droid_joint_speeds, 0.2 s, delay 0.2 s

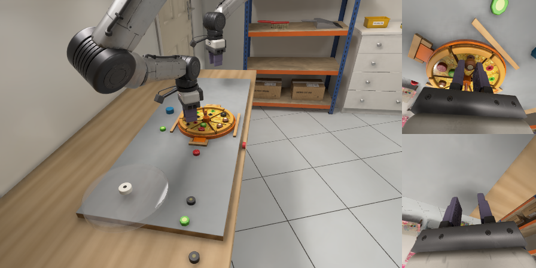R joints -5 69 -51 126 35 -65 19, 208 -341 127, 0 0 -100, 64 -77 0, 35. L joints 42 25 -113 111 32 -74 -42, 206 65 64, 0 0 -100, 55 -84 0, 21. Torso joints 580. Base. Camera -70 800 495, 26 -80 -54, -96 -27 -6

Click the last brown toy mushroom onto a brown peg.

[0.00, 0.00, 0.00, 0.00, 0.00, 0.00, 0.00, 0.63, -0.03, -0.03, -0.01, -0.10, -0.02, 0.06, -0.02, 0.87, 0.000, 0.000, 0.000, 0.00]
